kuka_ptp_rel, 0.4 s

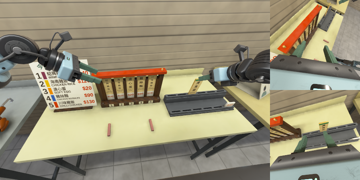R joints 120 82 -93 123 -118 61 48, 520 -396 1066, 70 0 -72, 1 -100 0, 56. L joints 113 51 -79 107 -72 53 -19, 527 110 1118, 25 -72 -65, -95 -32 -1, 62. Torso joints 447. Base. Head -7 44. Camera 171 -9 1365, 71 -8 -69, -11 -99 0

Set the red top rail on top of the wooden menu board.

R: PTP_REL {A1 0.02, A2 -0.02, A3 0.01, A4 0.06, A5 -0.03, A6 0.07, A7 0.06}
L: PTP_REL {A1 0.05, A2 4.08, A3 0.21, A4 4.38, A5 -0.73, A6 -1.14, A7 2.65}
